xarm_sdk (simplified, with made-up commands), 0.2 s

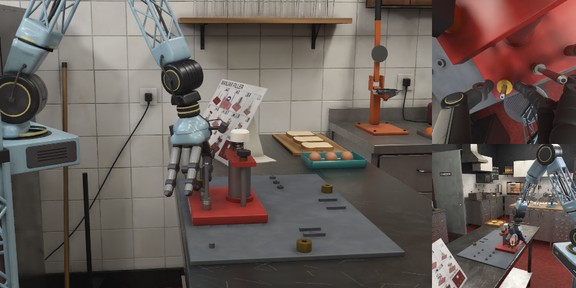R 402 -363 74, 16 -7 -98, -90 -41 -12, 41, tips 0 -33 176, 30 124 158, 0 31 178, -30 121 160. Base. Camera -505 -1506 465, 63 75 -20, 77 -64 0
arm.set_servo_cartesian([402.0, -362.5, 73.8, -173.1, -7.2, -66.2])
arm.set_gripper_position(229)
arm.move_thumb(0.0, -33.4, 175.8)
arm.move_index(30.3, 124.2, 157.5)
arm.move_middle(0.0, 30.9, 178.3)
arm.move_ring(-30.3, 120.9, 160.3)
base.move(0.0, 0.0, 0.0)

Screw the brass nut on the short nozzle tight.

arm.set_servo_cartesian([401.6, -362.6, 74.0, -173.0, -7.2, -66.2])
arm.set_gripper_position(52)
arm.move_thumb(0.0, -24.7, 173.2)
arm.move_index(30.3, 121.8, 158.8)
arm.move_middle(0.0, 17.8, 174.1)
arm.move_ring(-30.3, 122.4, 158.6)
base.move(0.1, 0.0, 0.0)
